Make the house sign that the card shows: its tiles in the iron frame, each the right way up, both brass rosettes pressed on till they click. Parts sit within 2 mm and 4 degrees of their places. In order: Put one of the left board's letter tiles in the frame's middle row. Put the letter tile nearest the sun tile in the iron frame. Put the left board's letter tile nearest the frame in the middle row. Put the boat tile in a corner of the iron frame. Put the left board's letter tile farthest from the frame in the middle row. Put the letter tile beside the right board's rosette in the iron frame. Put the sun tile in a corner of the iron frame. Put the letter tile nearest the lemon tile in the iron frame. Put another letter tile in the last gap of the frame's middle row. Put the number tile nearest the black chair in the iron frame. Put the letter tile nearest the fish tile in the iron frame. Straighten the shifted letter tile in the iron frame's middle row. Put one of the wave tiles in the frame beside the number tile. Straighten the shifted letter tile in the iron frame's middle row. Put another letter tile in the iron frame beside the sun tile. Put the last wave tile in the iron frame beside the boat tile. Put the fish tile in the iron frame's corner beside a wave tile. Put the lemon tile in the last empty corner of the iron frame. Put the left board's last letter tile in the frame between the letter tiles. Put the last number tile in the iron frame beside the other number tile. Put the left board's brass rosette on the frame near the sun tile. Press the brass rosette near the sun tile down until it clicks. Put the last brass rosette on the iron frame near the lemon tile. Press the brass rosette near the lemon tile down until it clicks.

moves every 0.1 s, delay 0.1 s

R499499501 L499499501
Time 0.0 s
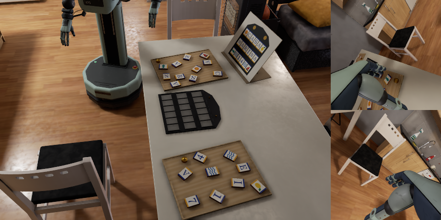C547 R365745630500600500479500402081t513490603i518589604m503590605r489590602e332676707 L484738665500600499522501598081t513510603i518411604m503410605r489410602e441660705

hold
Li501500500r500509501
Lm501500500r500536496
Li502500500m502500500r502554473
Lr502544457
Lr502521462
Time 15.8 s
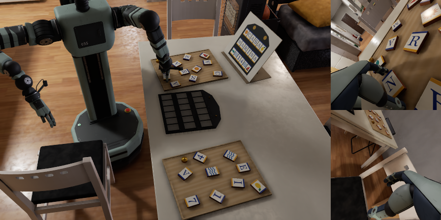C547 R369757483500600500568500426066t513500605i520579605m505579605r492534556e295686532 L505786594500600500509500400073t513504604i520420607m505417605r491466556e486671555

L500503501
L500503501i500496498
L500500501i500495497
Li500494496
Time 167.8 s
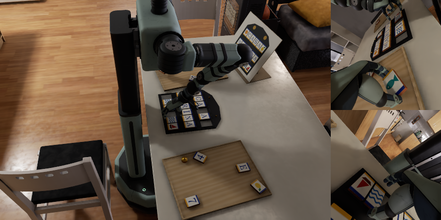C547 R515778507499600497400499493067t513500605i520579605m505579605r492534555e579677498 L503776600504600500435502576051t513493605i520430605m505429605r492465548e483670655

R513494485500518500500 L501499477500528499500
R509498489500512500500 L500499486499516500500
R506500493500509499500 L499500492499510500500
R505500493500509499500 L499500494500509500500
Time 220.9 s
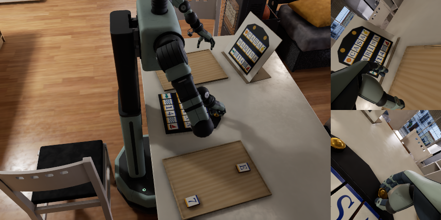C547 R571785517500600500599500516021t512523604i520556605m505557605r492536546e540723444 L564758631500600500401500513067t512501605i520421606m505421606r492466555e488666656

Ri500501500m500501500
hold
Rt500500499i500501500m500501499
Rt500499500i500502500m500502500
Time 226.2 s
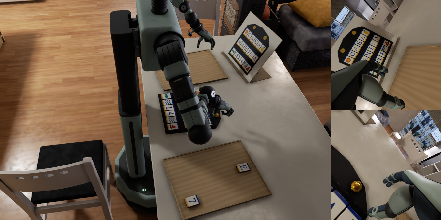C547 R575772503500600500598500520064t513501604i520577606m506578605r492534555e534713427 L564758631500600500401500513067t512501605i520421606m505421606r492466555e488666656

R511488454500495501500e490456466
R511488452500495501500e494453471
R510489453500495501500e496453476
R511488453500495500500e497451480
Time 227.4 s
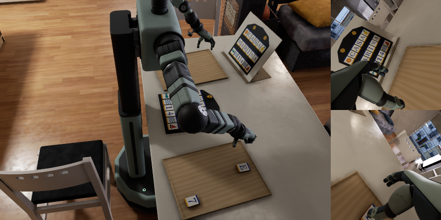C547 R588758450500600500593500537066t513500604i520579605m505579605r492534555e524666404 L565758631500600500401500513067t512501605i520421606m505421606r492466555e488666656

R501498494
hold
R499500499
hold
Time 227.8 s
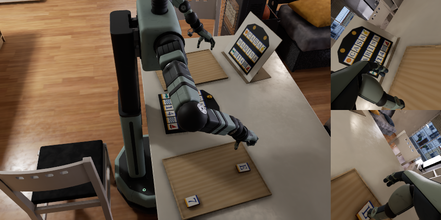C547 R589758447500600500592500539066t513500604i520579605m505579605r492534555e523664404 L565758631500600500401500513067t512501605i520421606m505421606r492466555e488666656

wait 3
R499500501
hold
R499499501
hold
hold
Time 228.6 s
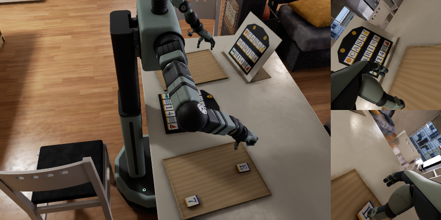C547 R589758448500600500592500538066t513500604i520579605m505579605r492534555e523664404 L565758631500600500401500513067t512501605i520421606m505421606r492466555e488666656

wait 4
Re503497501 Le500501500
hold
hold
hold
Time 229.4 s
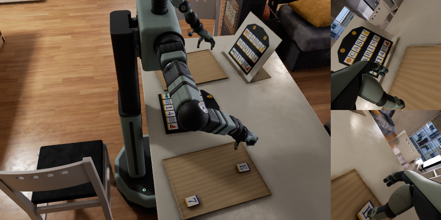C547 R589758447499600499592501539066t513500604i520579605m505579605r492534555e524664404 L565758631500600500401500513067t512501605i520421606m505421606r492466555e488666656

hold
R498500499500497500500
R496500499500492500500
R493499499500485500500
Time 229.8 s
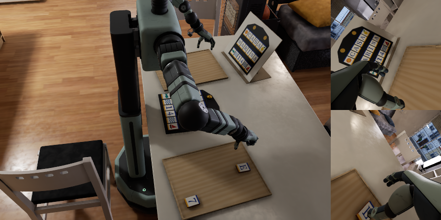C547 R589758448500600500592500540066t513500604i520579605m505579605r492534555e524663404 L565758631500600500401500513067t512501605i520421606m505421606r492466555e488666656

R491499498500477500500
R488500497500468500500
R486500497501461500500e499507499
R485500498501459500500
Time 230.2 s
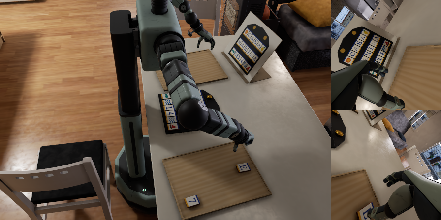C547 R586758447500600499574501567066t513500604i520579605m505579605r492534555e524662404 L564758631500600500401500513067t512501605i520421606m505421606r492466555e488666656

R485499498500459500500
R486499498500463500500
R489499498500469500500
R491500499500476500500e512514503
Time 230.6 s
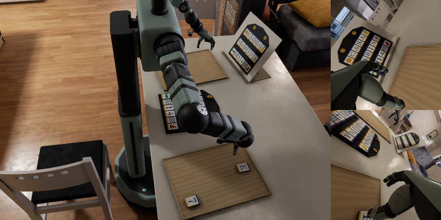C547 R580758446500600500525500597067t513500604i520579605m505579605r492534555e525667404 L565758631500600500401500513067t512501605i520421606m505421606r492466555e488667656

R493500499500482500500
R496499499500489500500
R496500499500494501500
R498499500
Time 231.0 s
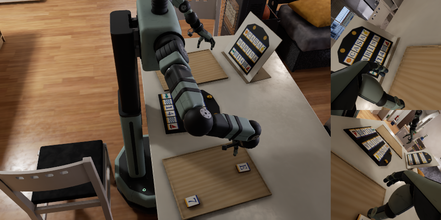C547 R577758446500600501498499600067t513500604i520579605m505579605r492534555e529672406 L565758631500600500401500513067t512501605i520421606m505421606r492466555e488666656

hold
hold
hold
hold
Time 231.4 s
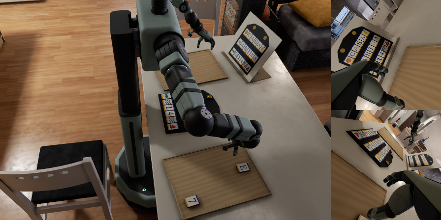C547 R577758446500600500496499600067t513500604i520579605m505579605r492534555e529672406 L565758631500600500401500513067t512501605i520421606m505421606r492466555e488666656

hold
hold
hold
hold
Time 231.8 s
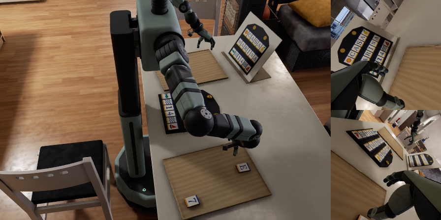C547 R577758446500600500496500600067t513500604i520579605m505579605r492534555e529672406 L565758631500600500401500513067t512501605i520421606m505421606r492466555e488666656

hold
hold
hold
hold
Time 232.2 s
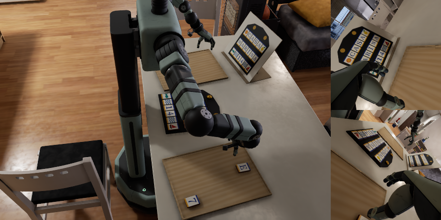C547 R577758446500600500496500600067t513500604i520579605m505579605r492534555e529672406 L565758631500600500401500513067t512501605i520421606m505421606r492466555e488666656

done
